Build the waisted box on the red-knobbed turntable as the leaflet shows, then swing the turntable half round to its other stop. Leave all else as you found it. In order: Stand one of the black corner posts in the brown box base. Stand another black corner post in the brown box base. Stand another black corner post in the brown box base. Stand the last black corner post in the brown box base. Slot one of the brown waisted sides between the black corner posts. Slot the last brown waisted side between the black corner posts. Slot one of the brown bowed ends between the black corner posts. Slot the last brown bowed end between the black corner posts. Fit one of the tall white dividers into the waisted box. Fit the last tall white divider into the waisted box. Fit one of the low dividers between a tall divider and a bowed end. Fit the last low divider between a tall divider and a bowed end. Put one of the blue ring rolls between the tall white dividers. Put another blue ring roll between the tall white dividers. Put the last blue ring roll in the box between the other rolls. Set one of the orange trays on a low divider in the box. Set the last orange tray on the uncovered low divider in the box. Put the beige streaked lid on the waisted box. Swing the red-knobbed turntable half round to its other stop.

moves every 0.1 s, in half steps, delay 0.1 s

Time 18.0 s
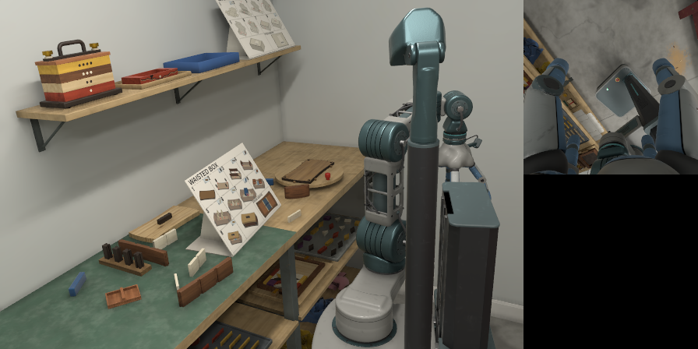C521 R620648559500600500472500404161t500407658i593500658m500593658r407500658e564592525

hold
R500494500
R500480500e500480500
R500466500e500466500
R500458500e500458500
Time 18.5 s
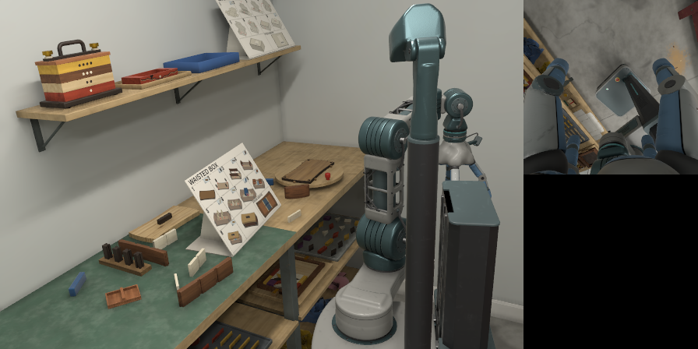C521 R620644559500600500473500404161t500407658i593500658m500593658r407500658e564588525

R500464500e500464500
R500478500e500478500
hold
hold
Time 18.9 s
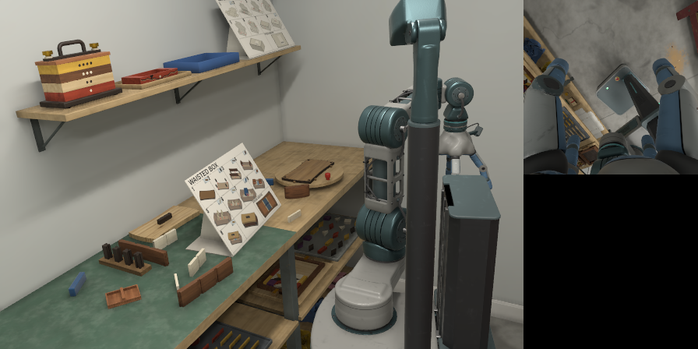C521 R620639559500600500472500404161t500407658i593500658m500593658r407500658e564583525

hold
R498502501500498500500
R491502505501492502500
R480502513500482504500
R465504519500470507500
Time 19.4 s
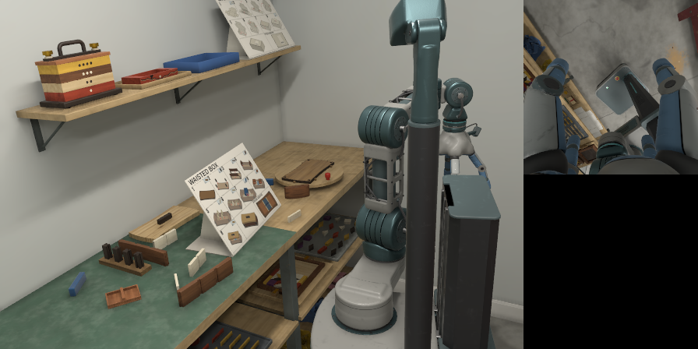C521 R618640560498600500479499402161t500407658i593500658m500593658r407500658e563583525

R450506526499456510500
R437508531500444512500
R427508533501434513500e486500504
R410508534500424516500e487500501
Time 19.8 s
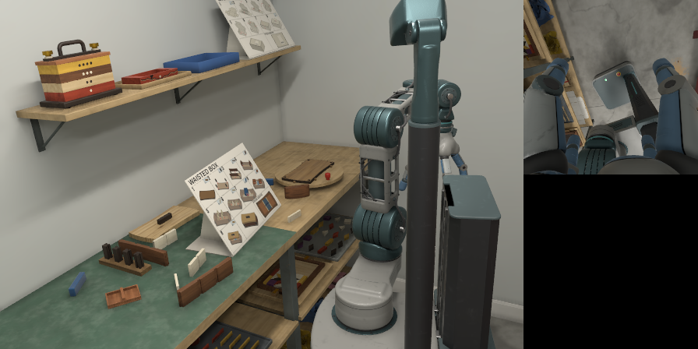C521 R605641567491600497518499402161t500407658i593500658m500593658r407500658e560583526

R395506536501412521500e479500501
R376500550503402517500e466500506
R369492566508406505500e453500508
R366482577514416496500e443500507
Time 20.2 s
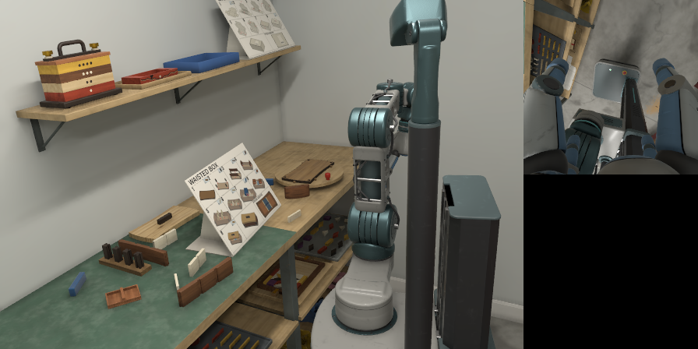C521 R581642577486599491576504435161t500407658i593500658m500593658r407500658e553583526

R359476577518420491500e438500503
R343472570521418492500e435502497
R326468557522416494500e434500491
R310466541523414495500e434502484
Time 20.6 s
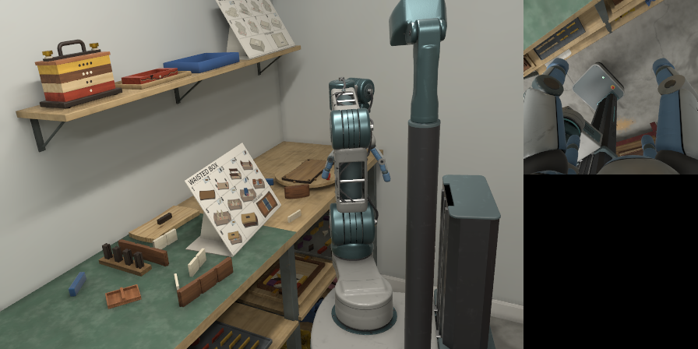C521 R548637592496600498599504491161t500407658i593500658m500593658r407500658e540583526

R299462524524414497500e436500476
R290460502525412499500e442500470
R288458479525412499500e448500464
R289474469527414498500e450498467
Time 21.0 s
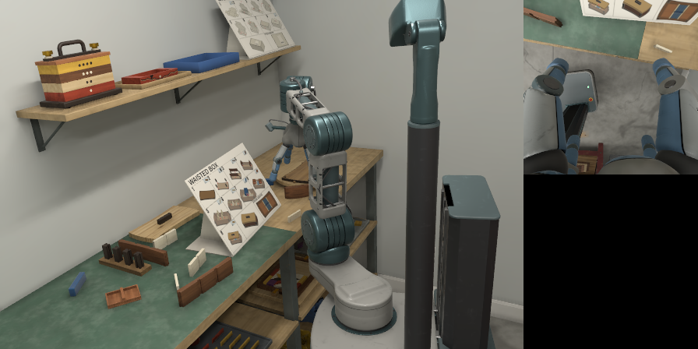C521 R505631594495599512585498553161t500407658i593500658m500593658r407500658e526584520

R293498467529416494500
R294516462530416491500
R298522445531420493500
R303524423530422496500e452498464
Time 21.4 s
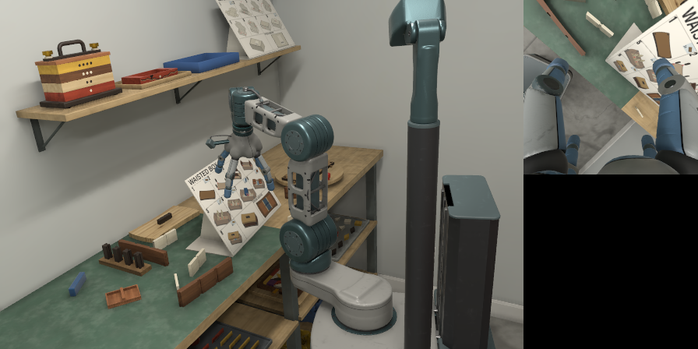C521 R462633586489596528538478590161t500407658i593500658m500593658r407500658e514583516

R315522404528426499500e454498455
R330520390527432502500e461500456
R349516383524436504500e467500457
R369514381522442505500e472500458
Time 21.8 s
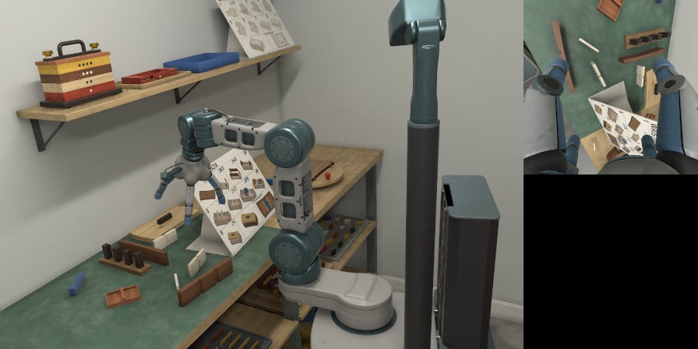C521 R425638564474590536490461591161t500407658i593500658m500593658r407500658e504583507

R388512381519448505500e476500461
R407512390515456505500e481500465
R427510404513464506500e487500471
R447506420509470506500e492500475
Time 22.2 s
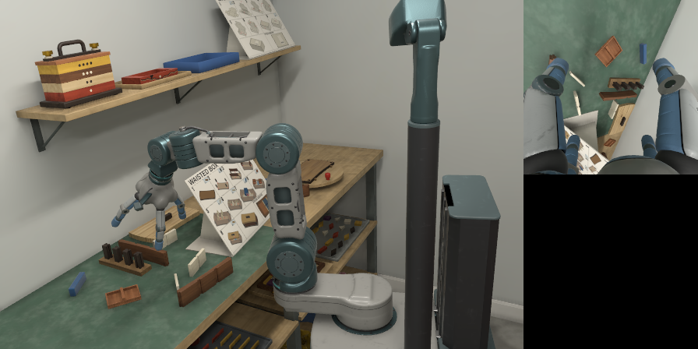C521 R403640538458584535461449576161t500407658i593500658m500593658r407500658e499583499

R462504439507478503500
R477502462504486502500
R490502483
hold
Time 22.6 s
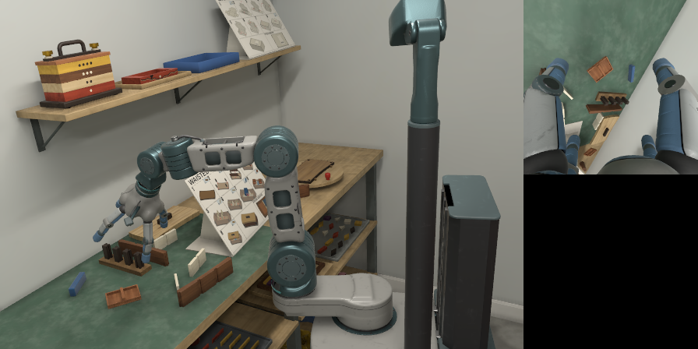C521 R398641531454582533455446571161t500407658i593500658m500593658r407500658e498583496

hold
hold
R505500478495504499500t500507500i493500500m500493500r507500500
R509500450488510496500t500512500i488500500m500488500r512500500
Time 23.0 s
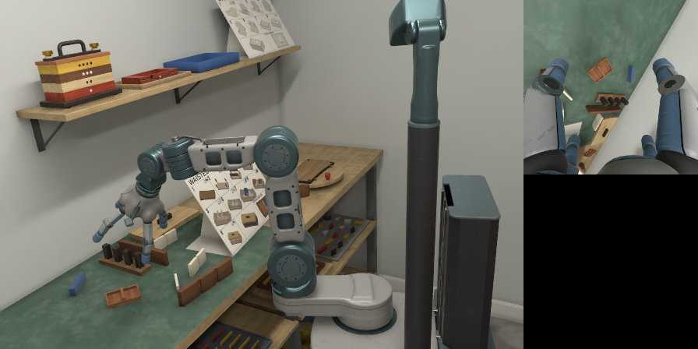C521 R399641528455584532456449574159t500411658i589500658m500589658r411500658e498583496

R513504414483516492500t500511500i489500500m500489500r511500500
R518508391478520487500t500511499i489500499m500489499r511500499
R520512380476522487500t500511500i489500500m500489500r511500500
R522514379475524485500t500511500i489500500m500489500r511500500
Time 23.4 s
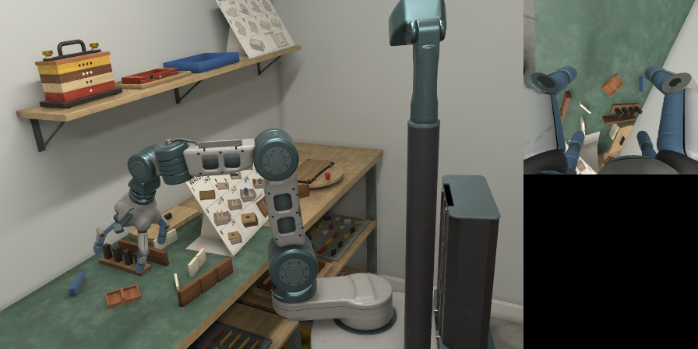C521 R403642508464590525463462585133t500425657i576500658m500577658r423500658e496583489

R524516378476526484500t500512500i488500500m500488500r512500500
R522516379478526483500t500511500i489500500m500489500r511500500
R521516377480526482500t500511500i489500500m500489500r511500500
R522518379480526482500t500512500i489500500m500489500r511500500
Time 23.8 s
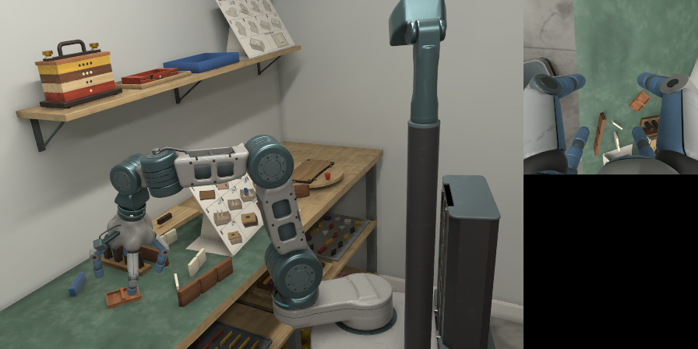C521 R408646482479597515477480595105t500439658i563500658m500563658r437500658e490584480

R522522379480526482500t500512500i489500500m500489500r511500500
R522526383481526481500t500512500i488500500m500488500r512500500
R518530395485522483500t500512500i488500500m500488500r512500500
R516534411486520485500t500512500i488500500m500488500r512500500
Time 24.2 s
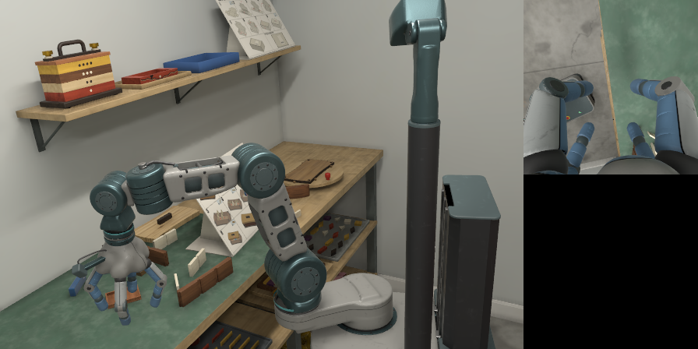C521 R413652457494600506494494600076t500455658i549500658m500549658r450500658e485586473

R512532434488514488500t500513500i487500500m500487500r513500500
R508524460491508494500t500513500i487500500m500487500r513500500
R503512482495504499500t500513500i487500500m500487500r513500500
R500504496t500506500i487500500m500487500r513500500
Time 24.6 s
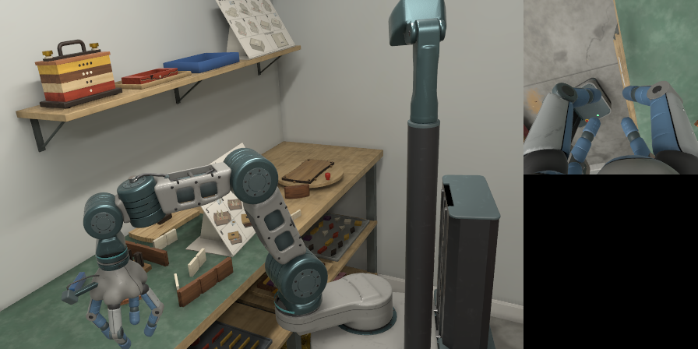C521 R415657447500600501502499600044t500471658i534500658m500534658r466500658e483587471

Rt500505500i494500500m500494500r506500500
Ri494500499m500494499r506500499
Rt500504499i495500498m500495498r505500498
Rt500501500i496500500m500496500r504500500 B497500497
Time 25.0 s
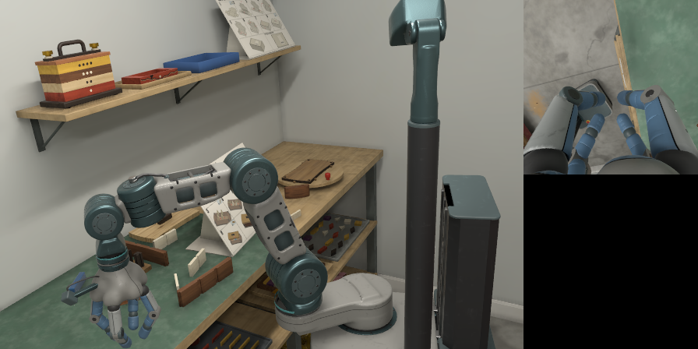C521 R415657447500600500502500600030t500476658i525500657m500525657r474500657e483587471

R500500500r502500500 B488500487
B475501472
R505498501500500500500 B462501458
R504498502 B452502449
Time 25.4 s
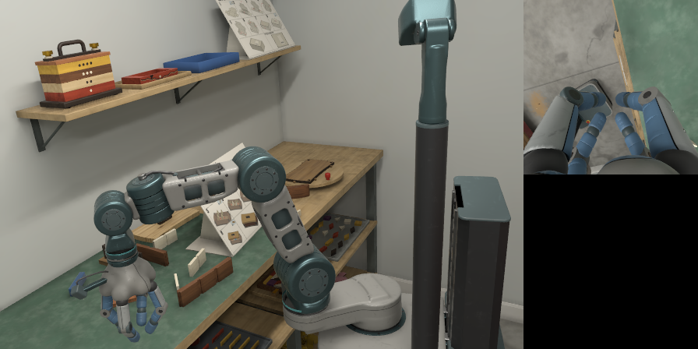C521 R421657455500600500509500600028t500476658i524500658m500524658r476500657e491587474

R501498502 B445503441
B441504435
B439504434
B440504437
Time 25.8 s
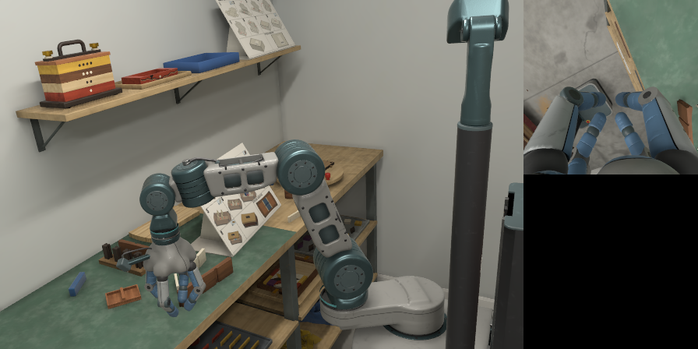C521 R442657473500600500529500596028t500476658i524500658m500523658r476500657e514587478

B444503442
B451502450
B460502459
B472501470
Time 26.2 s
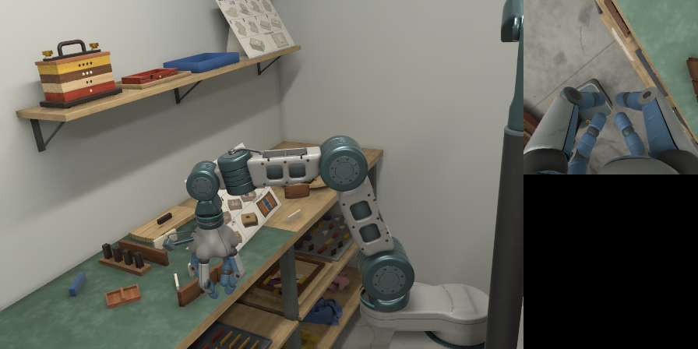C521 R462657483500600500544500590028t500476658i523500658m500523658r476500657e534587477

R498502501 B485501485
R496502498 B497500494
B504500488
B509500473
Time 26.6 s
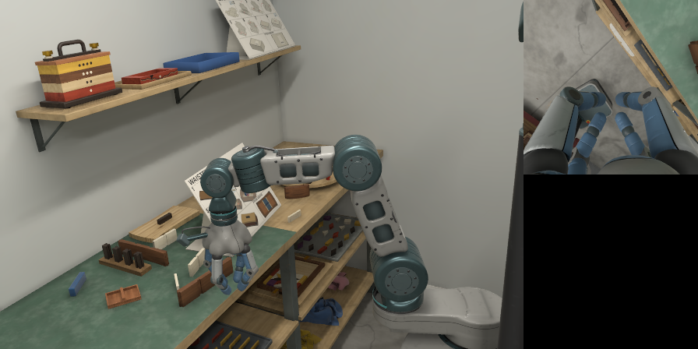C521 R465657486500600500547500588028t500476658i523500658m500523658r476500657e537587477

R500500504 B512500458
R501500506 B515500446
B517499437
B520499430
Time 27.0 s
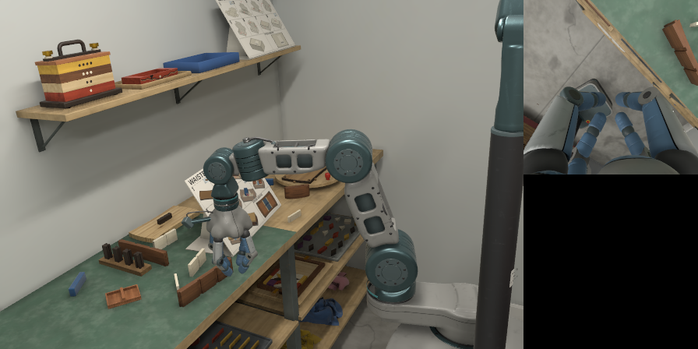C521 R467657512500600500560500580028t500476658i523500658m500523658r476500657e536587493

B521499426
B522499425
B521499425
R501500502 B520499428
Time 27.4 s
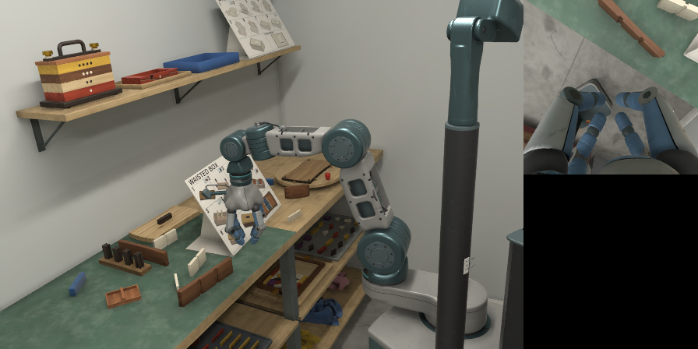C521 R477657550500600500576500565028t500476658i523500658m500523658r476500657e540587515

B519499434
B517499443
B513499454
R500498496 B509500467
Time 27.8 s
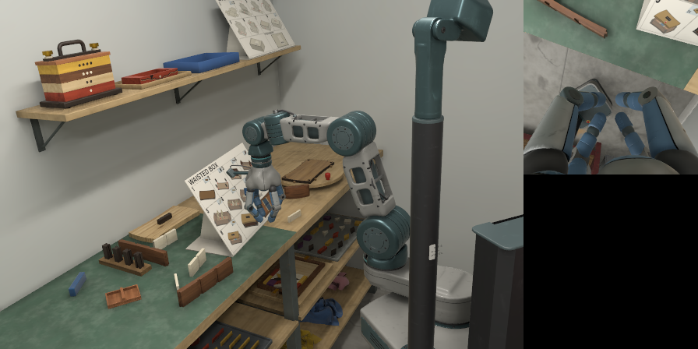C521 R490657577500600500586500551028t500476658i523500658m500523658r476500657e547587532

B505500483
hold
R498500497
hold
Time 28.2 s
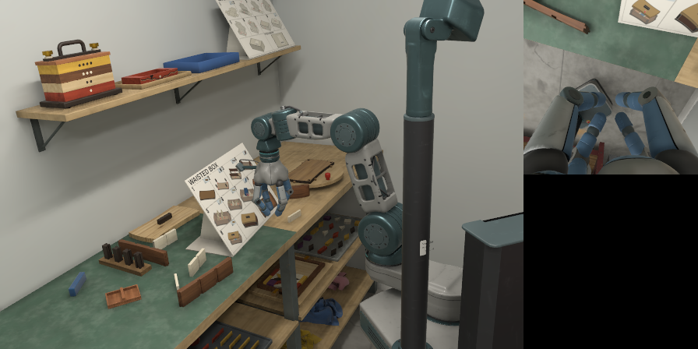C521 R493657581500600500588500548028t500476658i523500658m500523658r476500657e548587535

hold
hold
hold
B501500501
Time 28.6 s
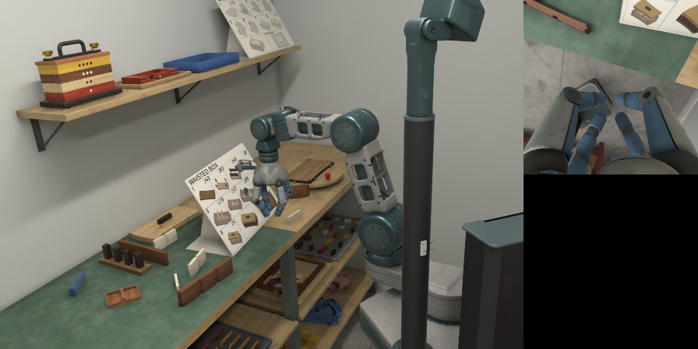C521 R493657581500600500588500548028t500476658i523500658m500523658r476500657e548587534

B507500508
B517500519
B527501530
R497502502 B536501540
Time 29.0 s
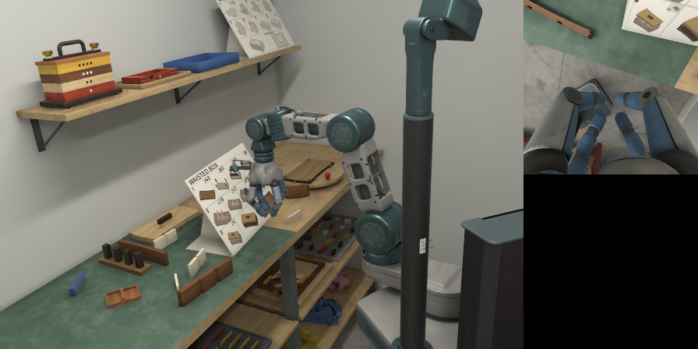C521 R486657582500600500585500553028t500476658i523500658m500523658r476500657e543587538

B544502548
B551502556
R499500498 B557503563
R499500498 B562504569
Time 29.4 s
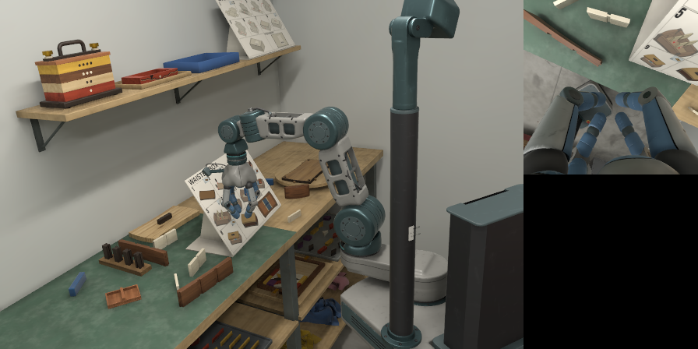C521 R462657582500600500575500567028t500476658i523500658m500523658r476500657e526587549

B565504574
B567505574
B567505575
B566505573
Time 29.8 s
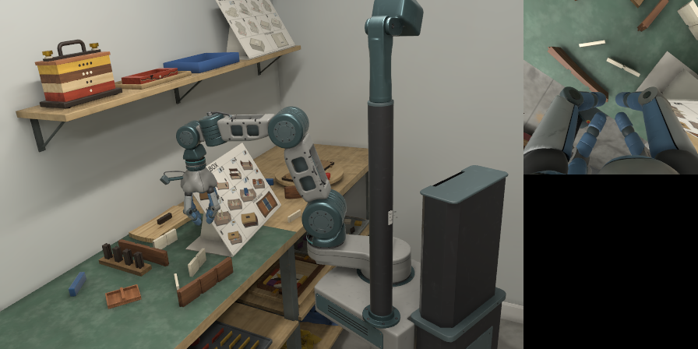C521 R431657575500600500557500582028t500476658i523500658m500523658r476500657e501587558

B563504568
B559504564
B554503559
B547503552
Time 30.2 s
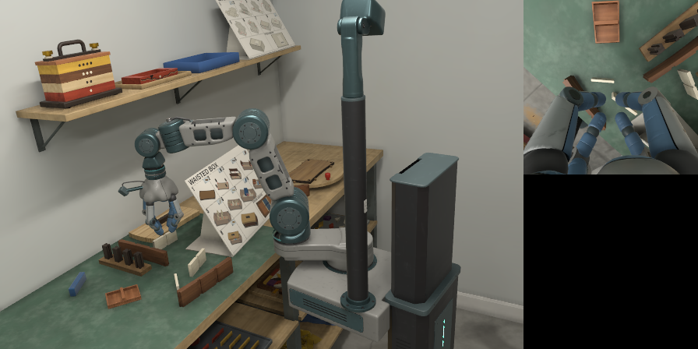C521 R406657564500600500539500592028t500476658i523500658m500523658r476500657e478587561

B539502542
B530501532
B520501521
R502500503 B510501513
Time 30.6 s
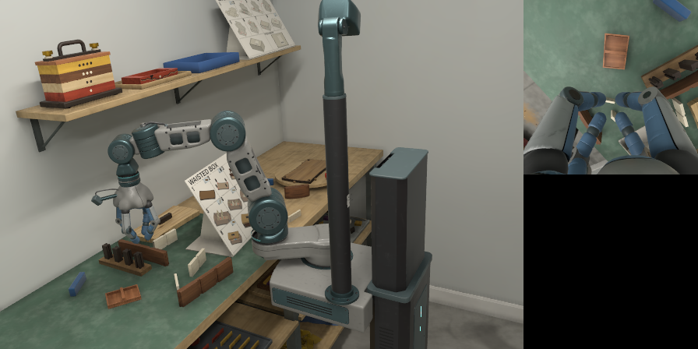C521 R393657557500600500529500596028t500476658i523500658m500523658r476500657e465587562

hold
hold
hold
hold
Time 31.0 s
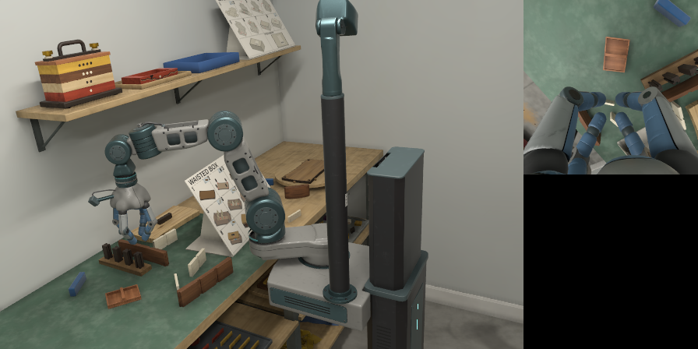C521 R393657557500600500529500596028t500476658i523500658m500523658r476500657e465587562

hold
hold
hold
hold
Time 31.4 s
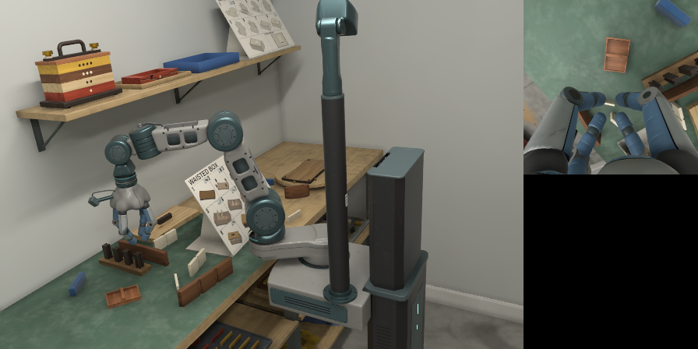C521 R393657556500600500529500596028t500476658i523500658m500523658r476500657e465587561

hold
R490502518500504500500 B500500500
R476504538500506500500
R458512565500510500500
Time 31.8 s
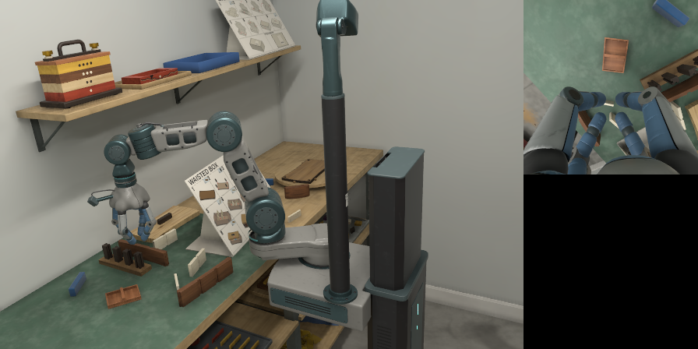C521 R391657560500600500531500595028t500476658i523500658m500523658r476500657e463587563

R448520583500514500500
R442530594500518500500
R442536594500518500500
R442542594501516502500
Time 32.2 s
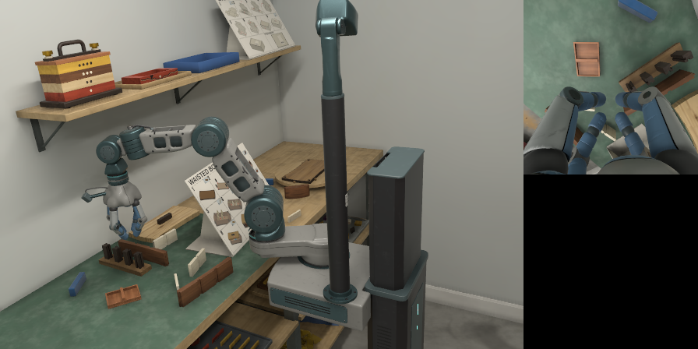C521 R379663578501600500542500591028t500476658i523500658m500523658r476500657e450594571

R444546588499514503500
R450546580499514503500
R459542567501512502500
R470534547501508502500
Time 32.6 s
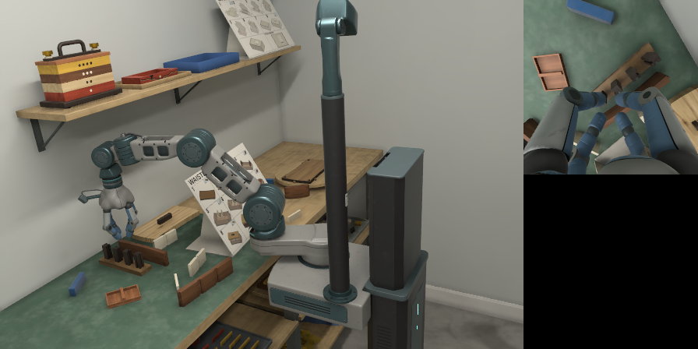C521 R369673595501600500551500586028t500476658i523500658m500523658r476500657e439605580

R480524529501506502500
R491512515
hold
hold
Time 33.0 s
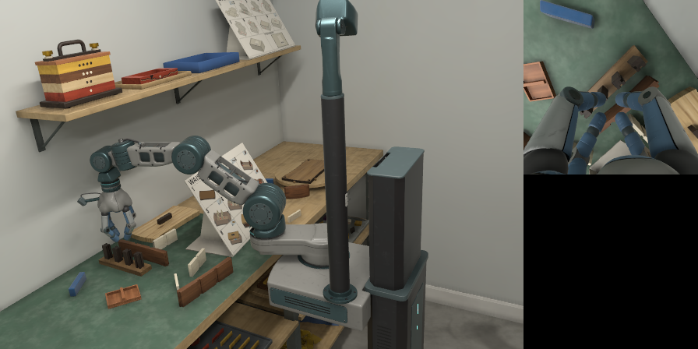C521 R366676599500600500553500585028t500476658i523500658m500523658r476500657e436608583

hold
hold
R488510503
R474522507
R464536510
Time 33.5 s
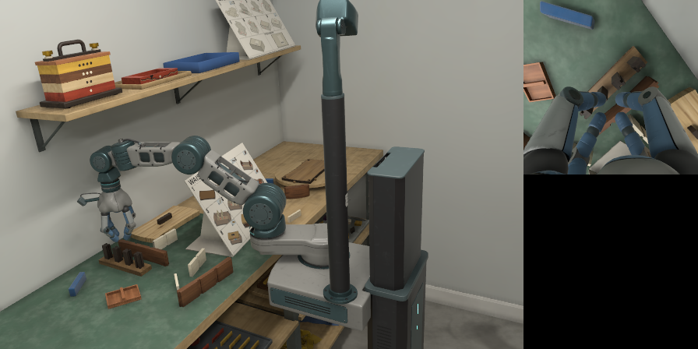C521 R365677600500600500553500585028t500476658i523500658m500523658r476500657e434612583

R465542512
R479542508
R490538504
R497530499
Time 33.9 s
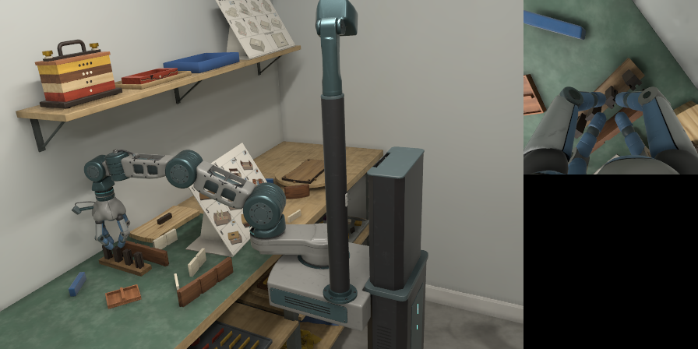C521 R359686602500600500553500585028t500476658i523500658m500523658r476500657e429620585

R502526499t500506500i494500500m500494500r505500500
R500516500
Rt500506499i494500499m500494499r505500500
Rt500506499i494500499m500494499r505500500
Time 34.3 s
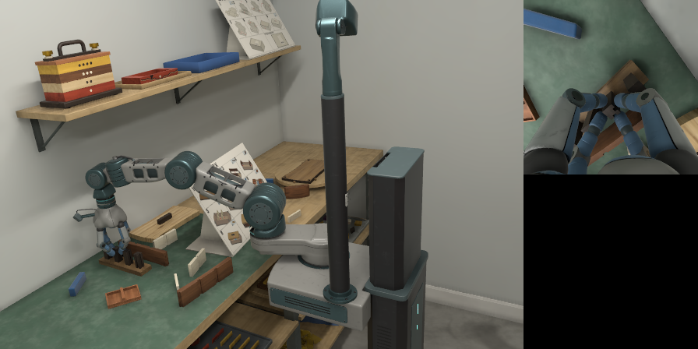C521 R359690601500600500553500585019t500481658i519500658m500519658r480500657e429621585

Rt500501500i499500500m500499500r505500500
Rt500506497i491500496m500491496r508500496
Rt500517490i474500484m500473484r525500485
Rt500527482i461500470m500460470r538500471
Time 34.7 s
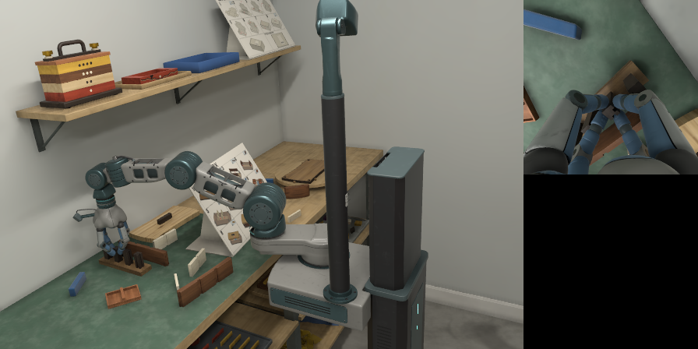C521 R359690601500600500553500585015t500483657i517500658m500518658r483500658e429620585

R501498502t500521486i467500477m500467477r531500478
R501484502t500521488i468500479
R504470502r530500479
R520452509504500500500
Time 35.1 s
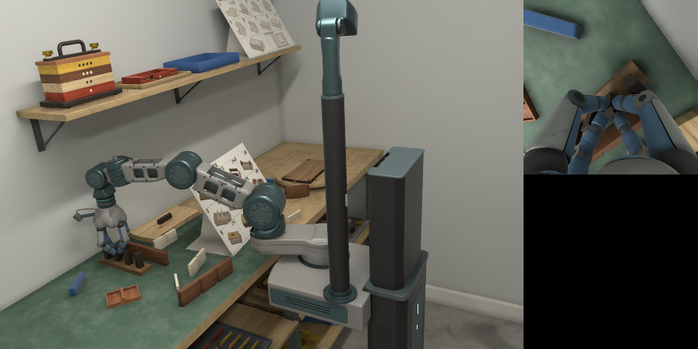C521 R359688602500600500553500585013t500484656i516500657m500516657r484500657e429620585

R544438518509498499500
R568424527514498501500t500522486i467500476m500466476r532500477
R585420535519498500500t500525484i463500472m500462472r536500473
R598422534521498499500t500527482i460500468m500459467r539500469
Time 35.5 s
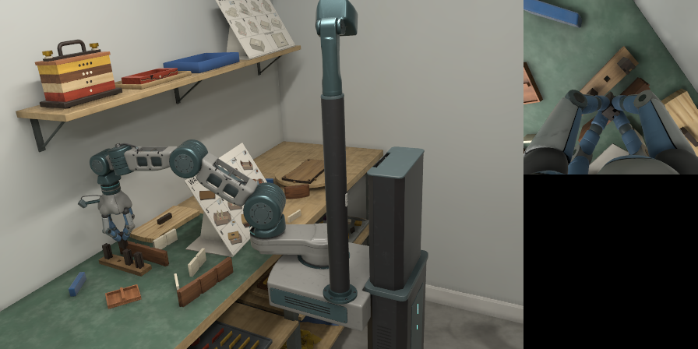C521 R369675606499600507552494585013t500484656i516500657m500516657r484500657e440604581

R605428523521500499500t500528481i458500466m500458465r541500467
R611446498515502498500
R616470471508506498500r541500466
R609498445501510497500
